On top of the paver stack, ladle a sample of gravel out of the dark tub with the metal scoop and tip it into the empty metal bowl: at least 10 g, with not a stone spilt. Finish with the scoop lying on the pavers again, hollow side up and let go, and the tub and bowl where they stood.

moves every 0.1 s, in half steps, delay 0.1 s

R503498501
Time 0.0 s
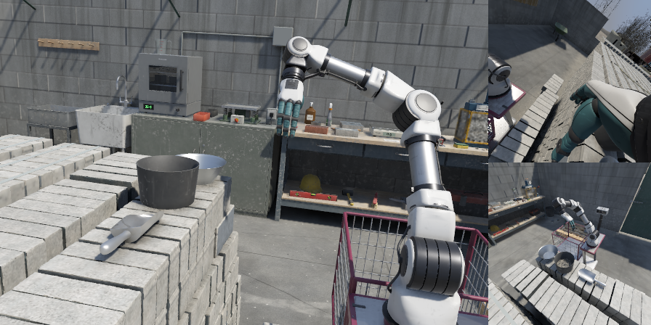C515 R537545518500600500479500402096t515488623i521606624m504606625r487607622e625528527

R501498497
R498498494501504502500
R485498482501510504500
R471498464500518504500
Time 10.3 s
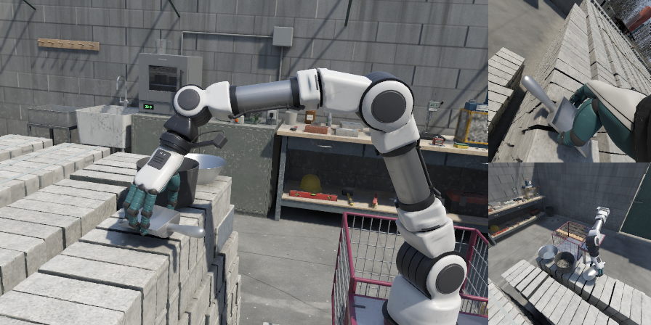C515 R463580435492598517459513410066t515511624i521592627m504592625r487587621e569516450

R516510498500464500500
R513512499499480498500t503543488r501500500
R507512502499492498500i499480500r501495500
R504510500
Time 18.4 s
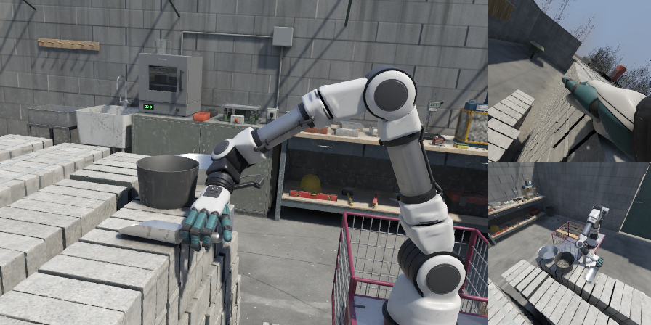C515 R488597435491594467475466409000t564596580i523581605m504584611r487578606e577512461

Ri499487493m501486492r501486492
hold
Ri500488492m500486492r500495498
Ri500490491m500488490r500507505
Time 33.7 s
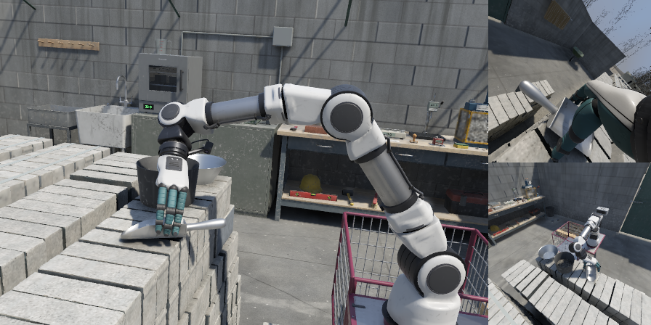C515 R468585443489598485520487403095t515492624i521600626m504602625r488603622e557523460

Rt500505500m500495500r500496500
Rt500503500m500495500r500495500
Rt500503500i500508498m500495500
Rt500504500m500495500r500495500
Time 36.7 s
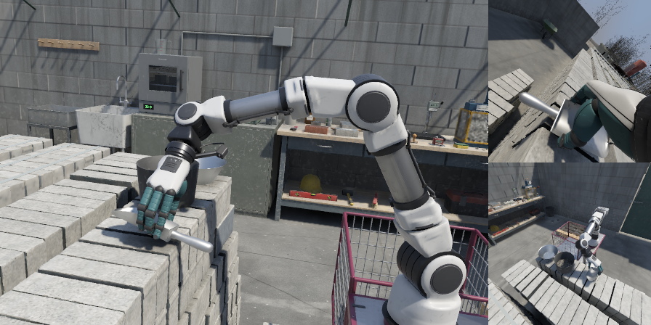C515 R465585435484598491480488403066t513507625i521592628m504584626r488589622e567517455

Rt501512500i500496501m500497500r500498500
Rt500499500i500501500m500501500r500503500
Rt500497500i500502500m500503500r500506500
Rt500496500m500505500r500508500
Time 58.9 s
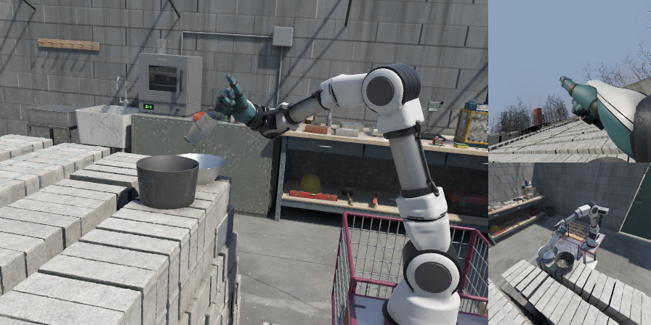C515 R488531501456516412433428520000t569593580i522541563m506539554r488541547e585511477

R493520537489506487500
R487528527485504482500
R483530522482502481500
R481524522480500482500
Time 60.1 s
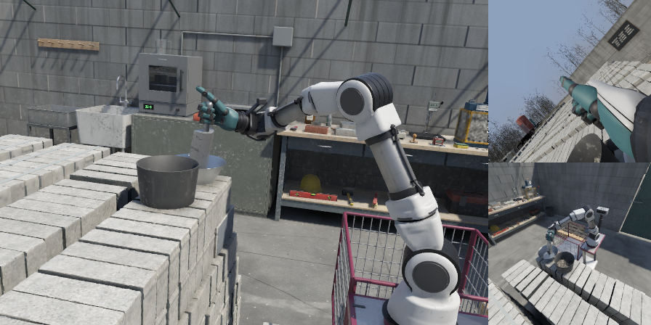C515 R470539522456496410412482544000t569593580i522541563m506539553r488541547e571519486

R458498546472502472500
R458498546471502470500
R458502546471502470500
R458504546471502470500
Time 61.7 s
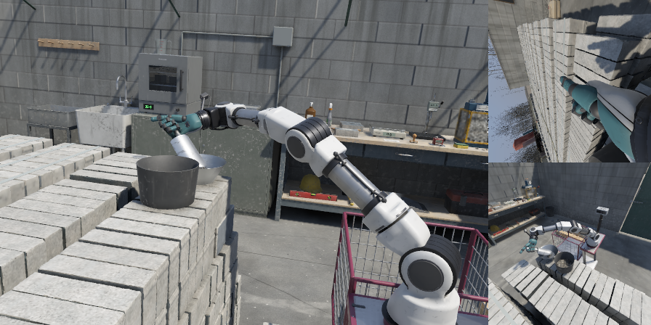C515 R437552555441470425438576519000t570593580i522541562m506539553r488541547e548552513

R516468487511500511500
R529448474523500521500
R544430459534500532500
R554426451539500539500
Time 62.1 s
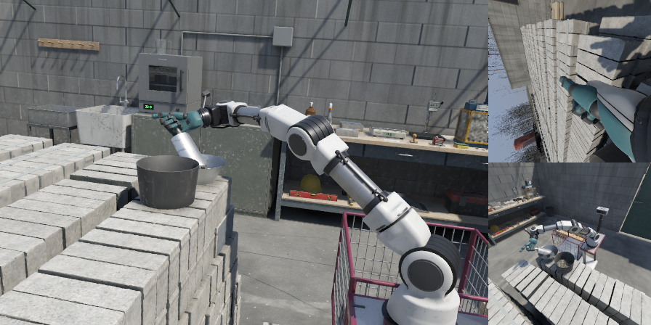C515 R441545551444472422430567527000t570593580i522541562m506539553r488541547e553542507

R562426444540500542500
R568430437542500542500
R574436431541498540500
R579440427542498542500
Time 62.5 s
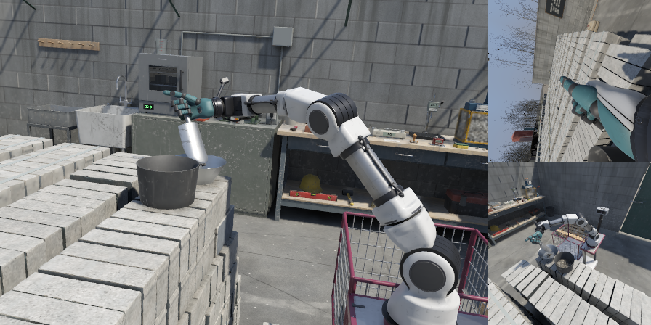C515 R456530537452482414414529542000t570593580i522541562m506539553r488541547e565525494

R580450429542500542500
R582456423543500544500
R582470423542498542500
R584480423544498541500
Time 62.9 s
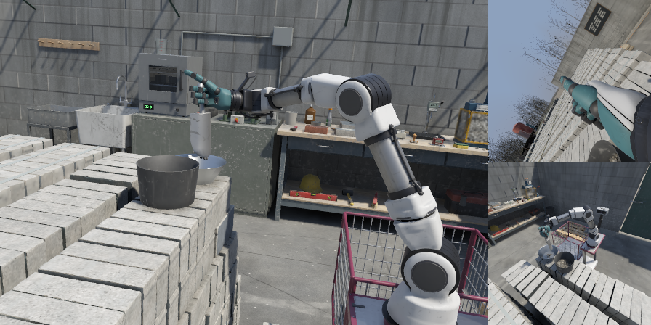C515 R471522521455493411411490545000t569593580i522541562m506539553r488541547e579514483

R583490427544498541500
R580496429542498542500
R573506433539498539500
R565512441535498536500
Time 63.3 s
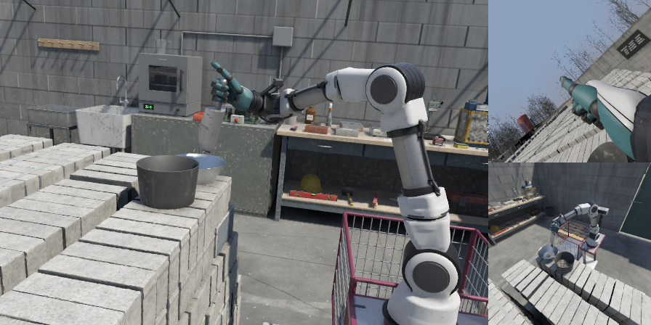C515 R485522507455505411418457539000t569593580i522541562m506539553r488541547e592508475

R549512460527498526500
R528508478517498517500
R512504493
hold
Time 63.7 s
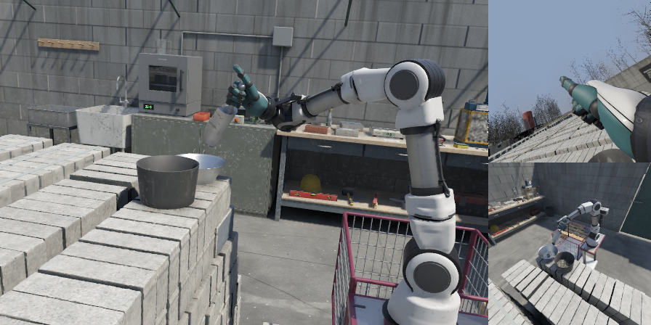C515 R494525499454512412427438530000t569593580i522541562m506539553r488541547e596507472

R503496503502500499500
hold
hold
hold
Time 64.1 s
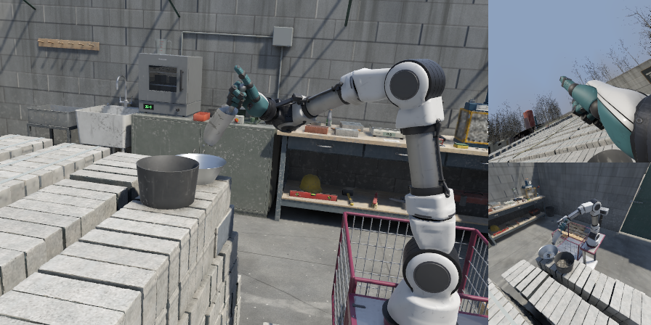C515 R494525499454513412427438529000t569593580i522541562m506539553r488541547e596507472

hold
R497494508497500499500
R489488515491500493500
R469482531480504482500
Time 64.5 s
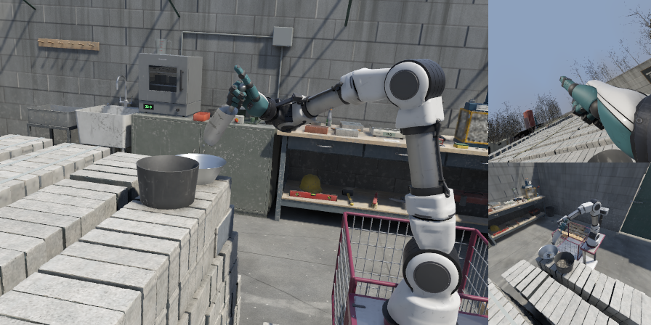C515 R492524500454511412426440531000t569593580i522541562m506539553r488541547e595507473

R452476548472506472500
R436478561465506466500
R430482570460508464500
R426490576457508461500
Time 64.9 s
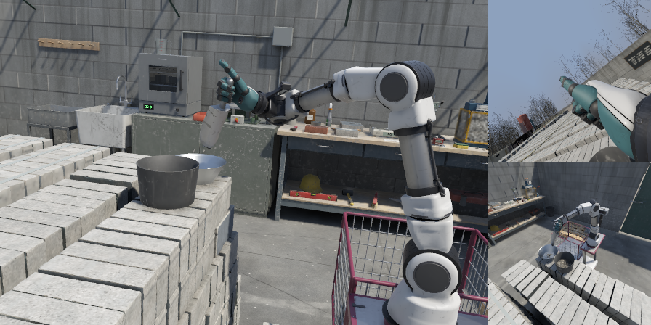C515 R482521510453503412418463542000t569593580i522541562m506539553r488541547e588510476

R428498579457510461500
R427506582458510463500
R431512582456510463500
R436518585455512466500
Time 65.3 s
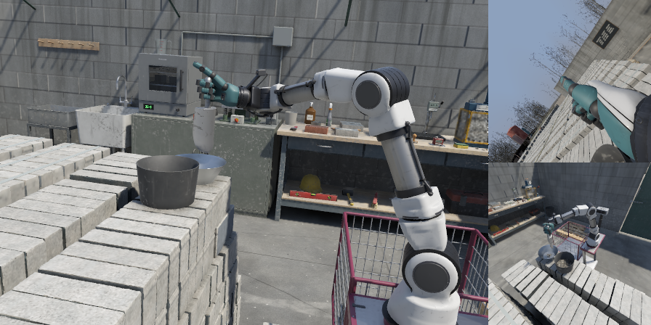C515 R466521525448490415415500553000t569593580i522541562m506539553r488541547e576515483

R440524588455512466500
R443534586455512466500
R447542585453512467500
R453550583453514467500
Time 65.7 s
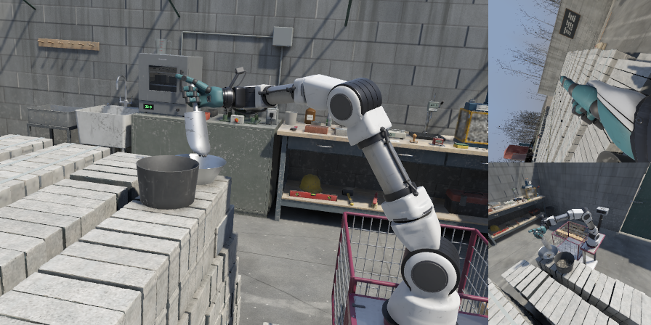C515 R453527543438478425424537553000t570593580i522541562m506539553r488541547e565524493

R457558579453512467500
R465562576454512469500
R472562571452512471500
R480562570451512472500
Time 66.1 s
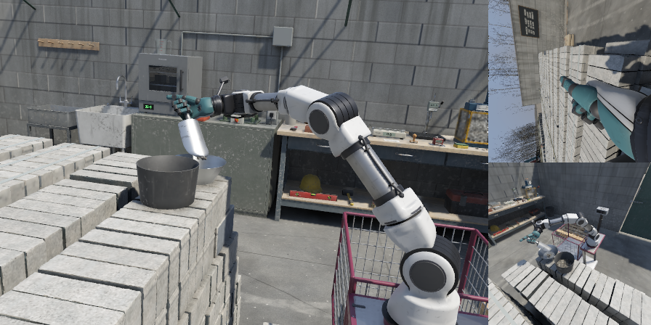C515 R443540561425470441441571539000t570593580i522541562m506539553r488541547e557535502

R484564564449512473500
R492566557449512475500
R495570549449512475500
R500566539452512476500
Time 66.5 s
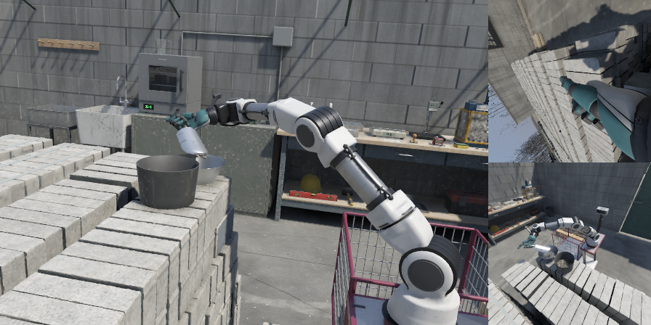C515 R440553572416467456456588517000t570593580i522541562m506539553r488541547e553545511

R503562529457510478500
R505546518470508484500
R506526510481504490500
hold
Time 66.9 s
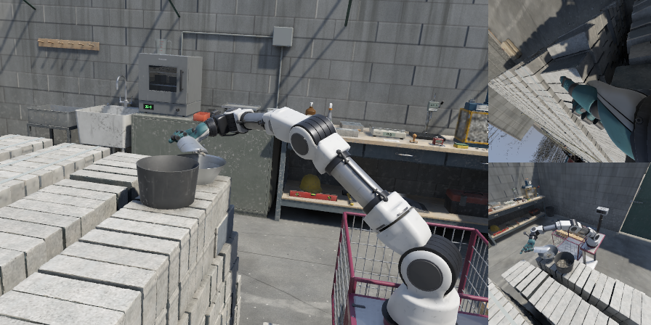C515 R440564578410469471469595495000t570593580i522541562m506539553r488541547e551549514

hold
R502496499
R503498501499500498500
hold
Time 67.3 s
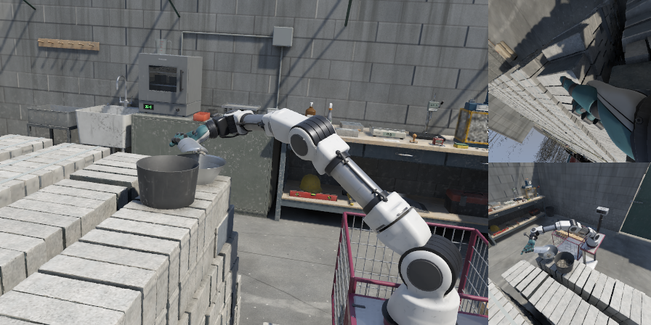C515 R440565578409469471470595493000t570593580i522541562m506539553r488541547e551549514

R504496500
hold
hold
hold
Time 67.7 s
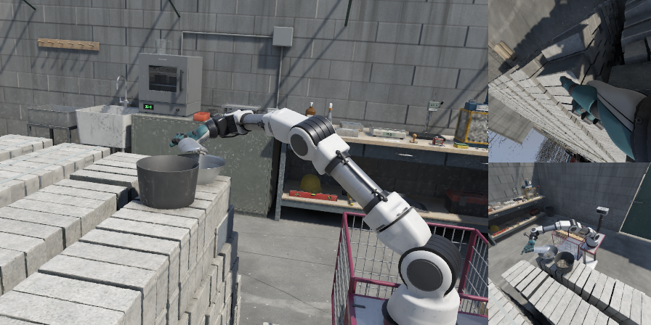C515 R440565578409470471471595493000t570593580i522541562m506539553r488541547e551549514

R503488501503498503500
R501474497510498505500
R499448492525496510500
R498424484538494515500e499484481
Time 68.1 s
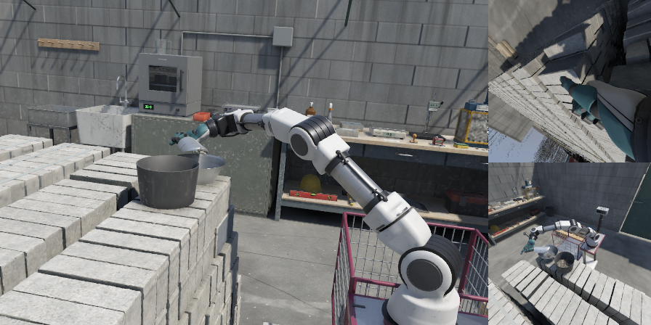C515 R440561577411469467467594500000t570593580i522541562m506539553r488541547e552548513

R501408476547492521500
R504404466552492523500
R511404457552492525500
R515408449552492523500
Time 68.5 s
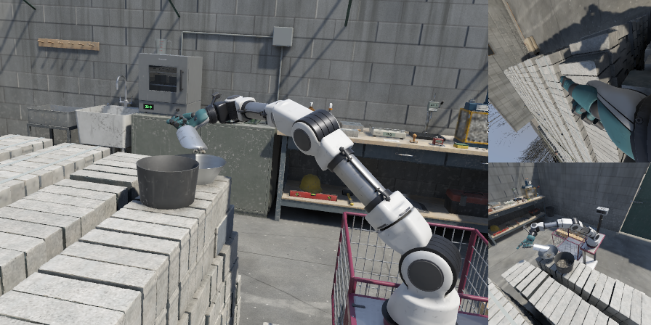C515 R440545571417470453454585527000t570593580i522541562m506539553r488541547e554541507

R517412444550492524500
R520416441549490526500
R527418436548488531500
R531422436546486531500
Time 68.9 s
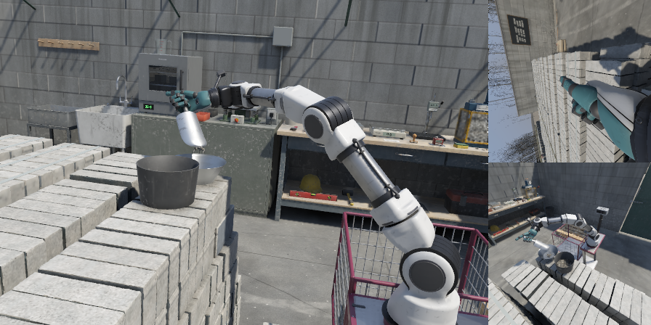C515 R444528558426475438438561550000t570593580i522541562m506539553r488541547e560531499

R536428437545484532500
R538434432544484530500
R538448425539486528500
R530462422533486524500
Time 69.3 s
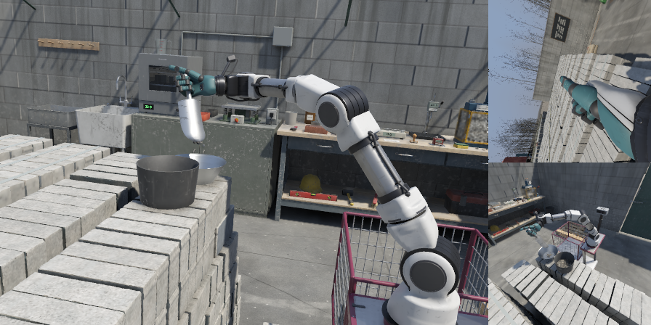C515 R451514544437482424423529557000t570593580i522541562m506539553r488541547e567523492

R517476416522488519500
R505488412513490512500
R497494409509490507500
R494494408508490505500
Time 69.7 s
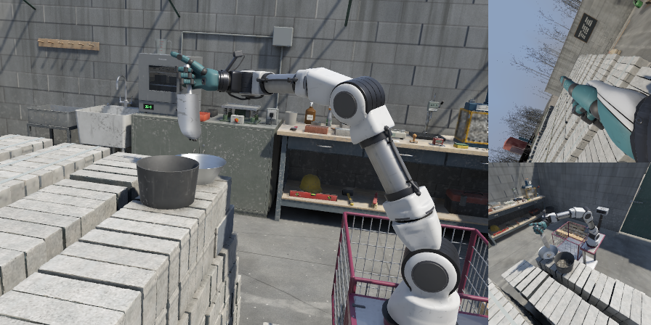C515 R453511523446487417416510553000t570593580i522541562m506539553r488541547e572518484

R495494410506492504500
R496494412504492505500
R495494410506492504500
R494496408507490506500
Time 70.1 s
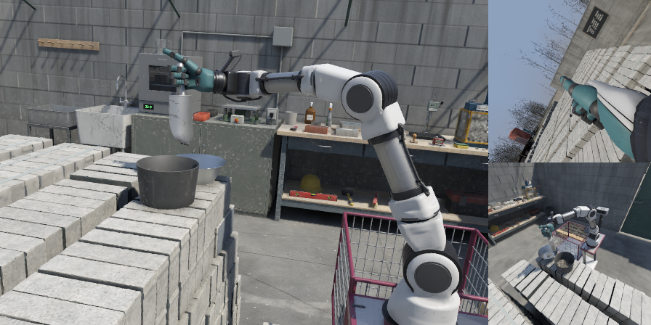C515 R452510507451488414413505549000t570593580i522541562m506539553r488541547e576514477

R497494409507490506500
R497496415507492506500
R501500425506494504500
R506506438504494505500
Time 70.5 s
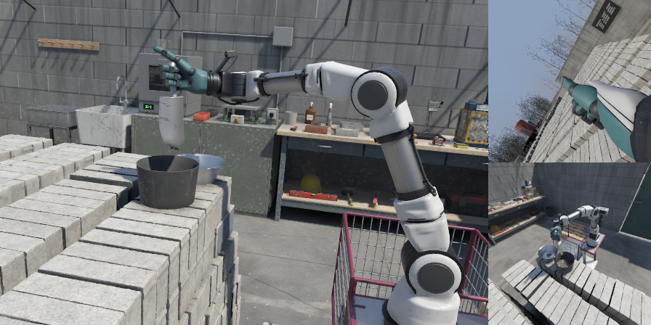C515 R450510486457490410410499543000t570593580i522541562m506539553r488541547e579512471

R515514460503496503500
R518518476
R521522483
R520520486503500501500
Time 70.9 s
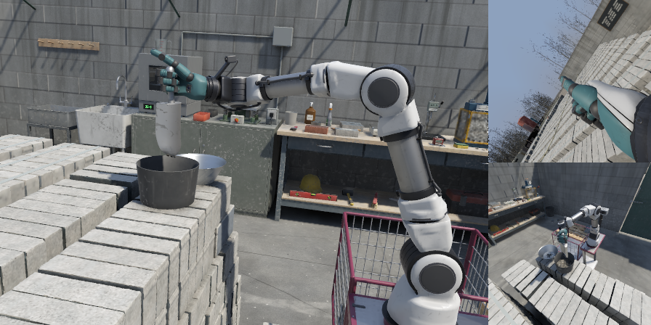C515 R453514480459491409409497542000t570593580i522541562m506539553r488541547e582510469

R521518488
R520512490
R520506490
R516500492
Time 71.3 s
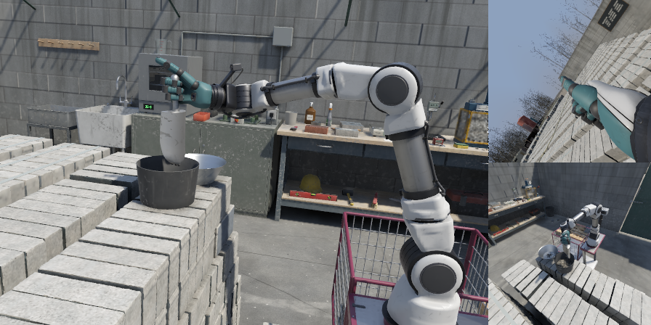C515 R457518477459491409409496542000t570593580i522541562m506539553r488541547e586509468

R513498495
R507496497
hold
hold
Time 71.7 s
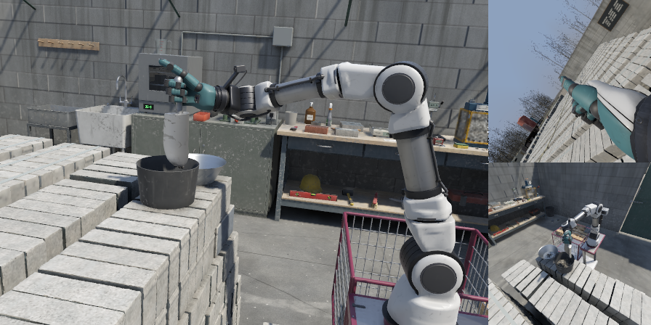C515 R458518475459491409409496542000t570593580i522541562m506539553r488541547e587509467

hold
R507496502
R510496498
R513496495
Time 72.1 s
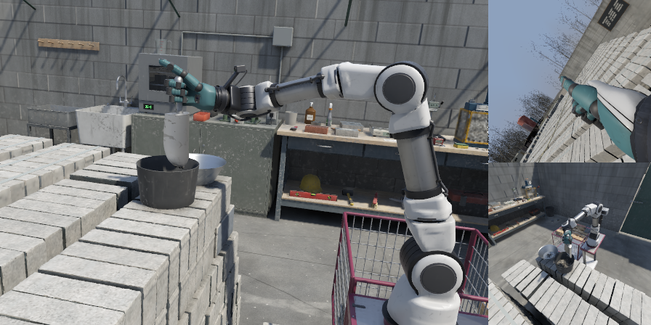C515 R458518475459491409409496542000t570593580i522541562m506539553r488541547e588508467

R516496492
R517496489
R519496488
R517496489
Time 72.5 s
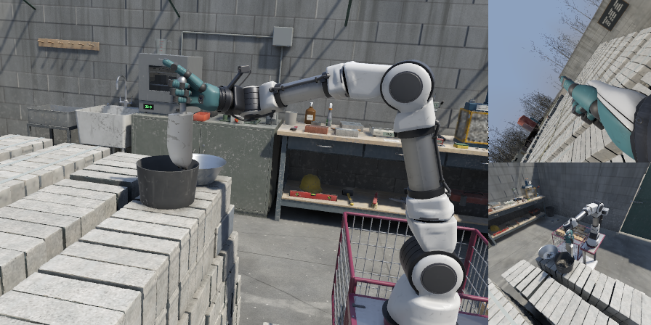C515 R461518473459491409409496542000t570593580i522541562m506539553r488541547e591507466

R518496491
R515498494
R512496498
hold
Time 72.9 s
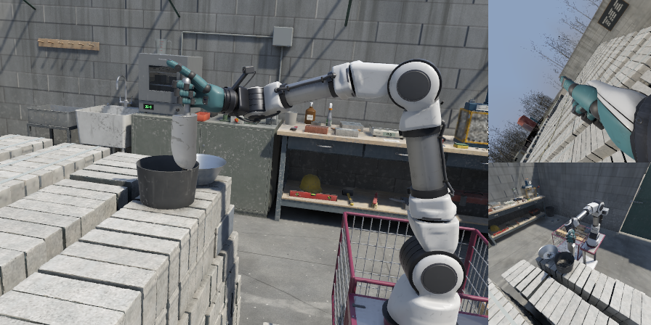C515 R463518471459491409409496542000t570593580i522541562m506539553r488541547e594507465

R504496500
hold
hold
R506496500
R508496499
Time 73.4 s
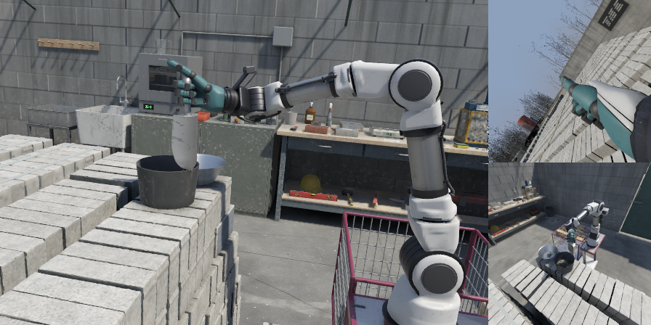C515 R464518470459491409409496542000t570593580i522541562m506539553r488541547e594506465

R513496495
R516496492
R517496489
R517496489
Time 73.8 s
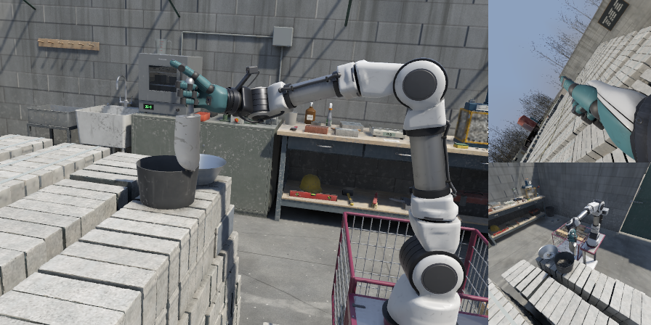C515 R466518468459491409409496542000t570593580i522541562m506539553r488541547e597506464

R518494491501500502500
R520490490
R520482490504500505500
R517474489508500510500
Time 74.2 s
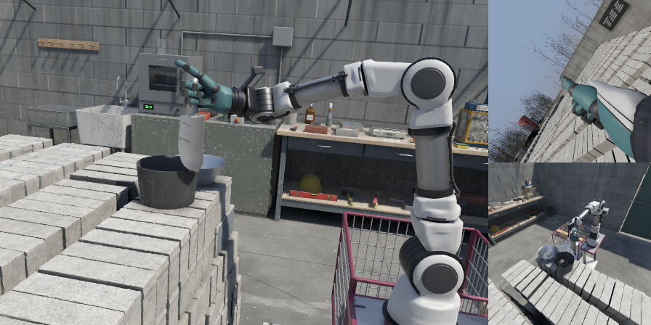C515 R469517466459491409409495542000t570593580i522541562m506539553r488541547e601505464

R514476492515500518500
R511484496519500523500
R508492499523500527500
R506498500524500529500
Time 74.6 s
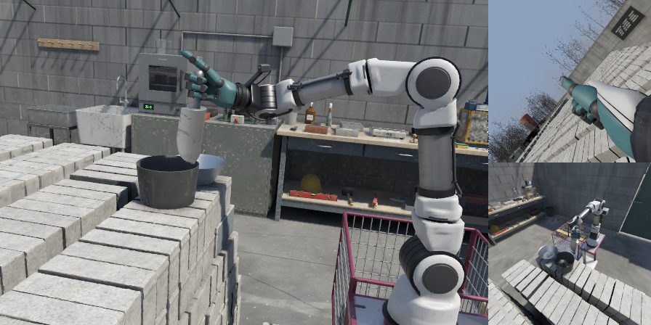C515 R471514464460497409412476540000t570593580i522541562m506539553r488541547e601505463

R504504500524500529500
R508510499525500531500
R510516498525498531500
R509520496525498531500
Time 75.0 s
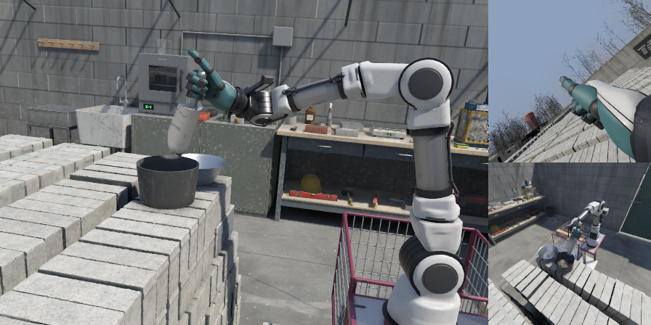C515 R472518464459506409421448532000t570593580i522541562m506539553r488541547e597506464

R509526496525500531500
R509530496525500531500
R506536500525498531500
R503534503523498527500
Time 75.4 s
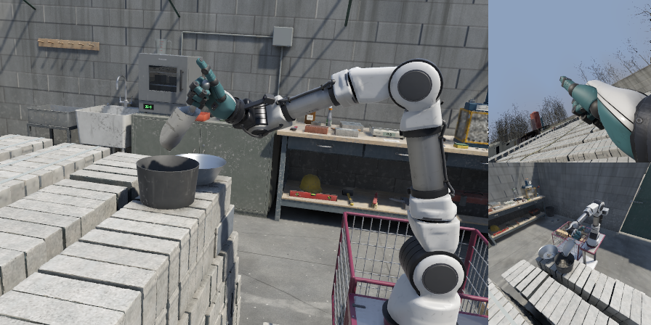C515 R473524463458512410432430523000t570593580i522541562m506539553r488541547e592507465

R501528504519500523500
R503518503512500515500
R503508503505500509500
hold
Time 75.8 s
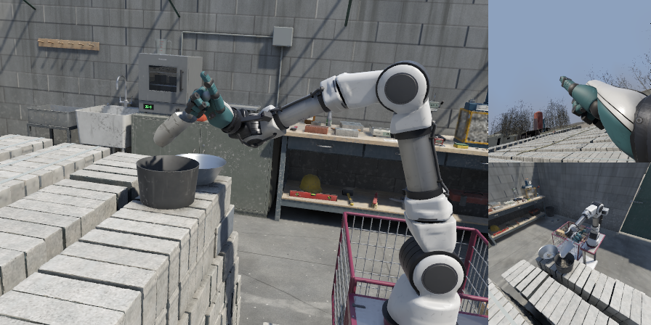C515 R473529463456515411441421516000t570593580i522541562m506539553r488541547e587508466

hold
hold
hold
hold
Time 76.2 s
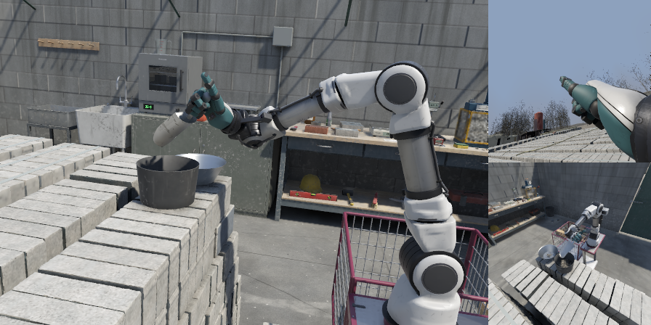C515 R473529463456515411441420516000t570593580i522541562m506539553r488541547e587508466

R498490505499500496500
R490484513495500491500
R477472524487500484500
R467464532480500476500
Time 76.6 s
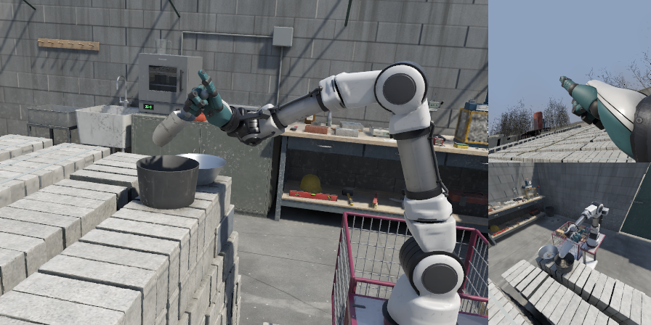C515 R469525466458513410435427520000t570593580i522541562m506539553r488541547e586509466

R459458539476500471500
R454462541475500469500
R451466545475500469500
R450470547473502470500
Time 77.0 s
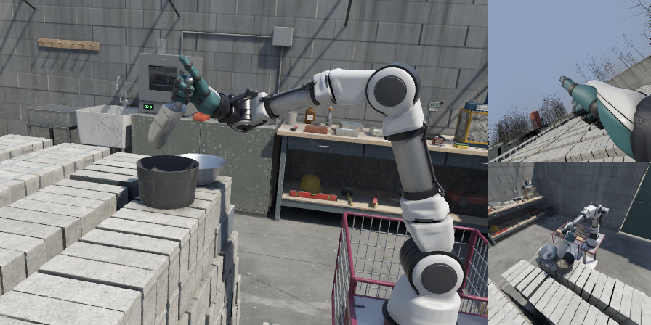C515 R459518474460506408420448531000t570593580i522541562m506539553r488541547e582510468

R449474550473502470500
R448480548475502469500
R446488549475502469500
R445496551473502468500
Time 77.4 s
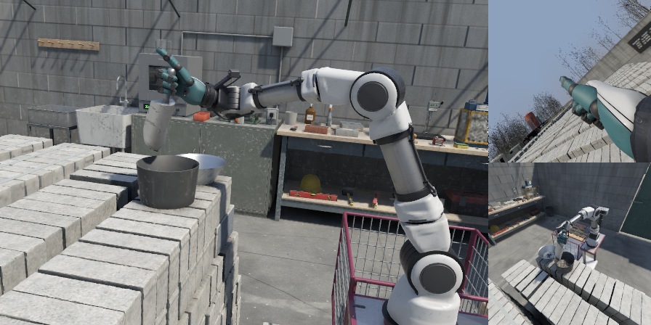C515 R448515484460498408412473539000t570593580i522541562m506539553r488541547e574514471

R446504549473502470500
R449508545476502471500
R462510536483502479500
R479508523489500487500
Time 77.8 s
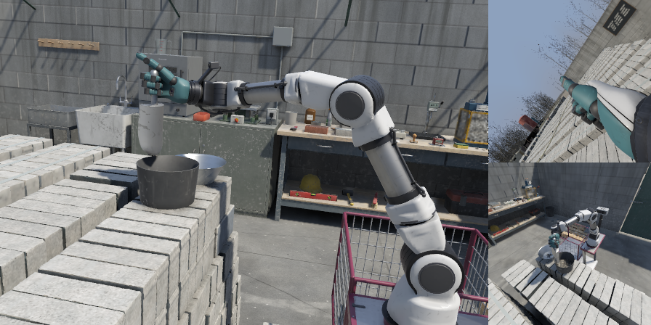C515 R438517492459492409409495542000t570593580i522541562m506539553r488541547e565519475

R494508511
R500508504
R503504501
R503502501
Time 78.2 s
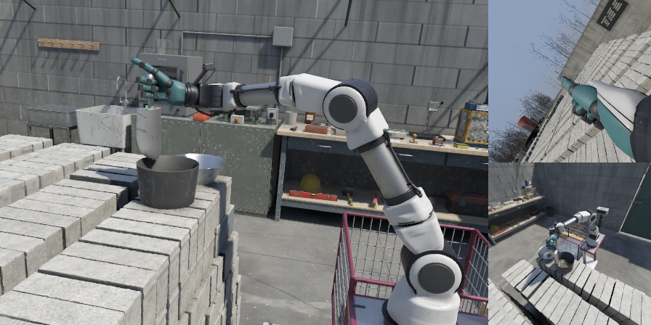C515 R437519493459490409409497542000t570593580i522541562m506539553r488541547e563521476

hold
hold
hold
hold
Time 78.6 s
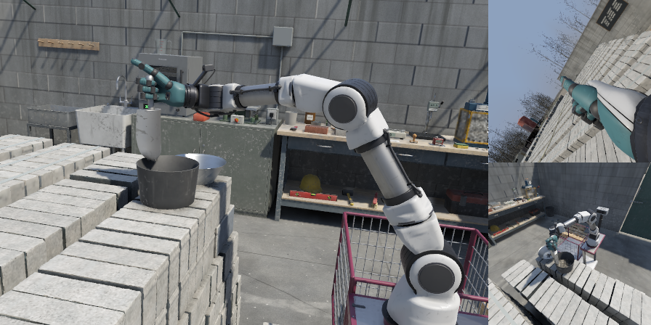C515 R437519493459491409409497542000t570593580i522541562m506539553r488541547e563521476

R503498503
R503500503
R503502503
R505502502
hold
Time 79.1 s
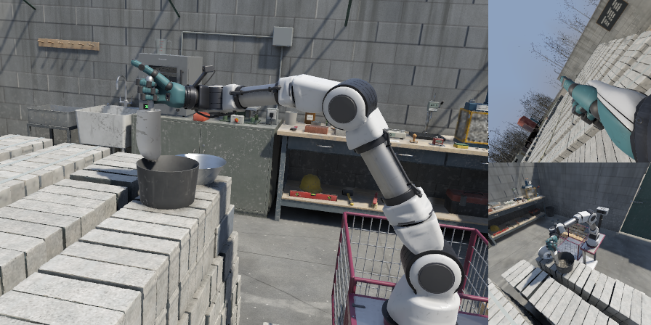C515 R437521493459491409409497542000t570593580i522541562m506539553r488541547e563521476

hold
R503496501
hold
R503494501
R504488500
R507480502
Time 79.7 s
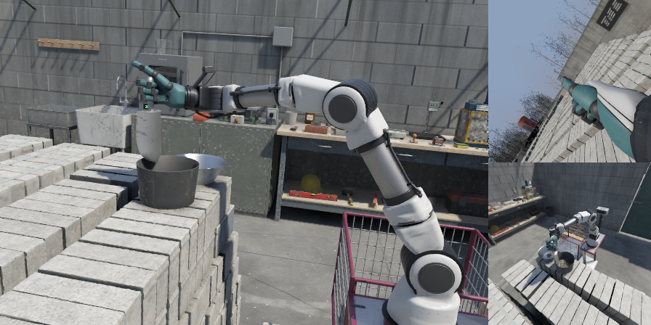C515 R437520492459491409409497542000t570593580i522541562m506539553r488541547e563521476

R509466501
R515456505
R526460522500502500500
R537472546500504500500
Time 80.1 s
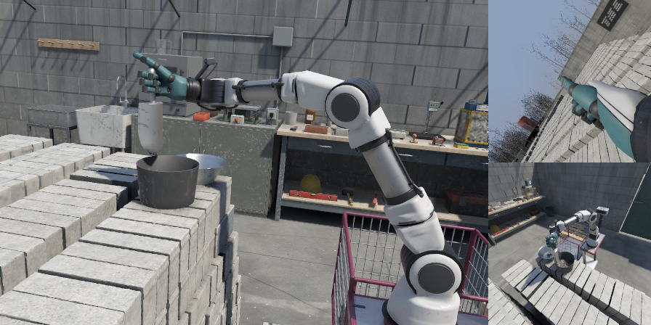C515 R439513494458491410409497542000t570593580i522541562m506539553r488541547e566519476

R547484566500504500500
R550492575500504500500
R555496582500506500500
R554498580500506500500
